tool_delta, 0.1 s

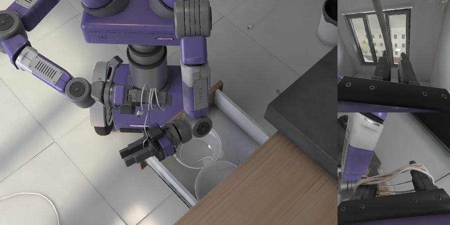R -36 985 600, 99 -9 -14, -14 -88 -46, 66. L -146 1139 508, -88 0 -48, 46 -26 -85, 22. Camera 1410, -2 87 49, 100 3 0

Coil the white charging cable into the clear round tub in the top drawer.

R502499501499500551501 L502503501501500501500
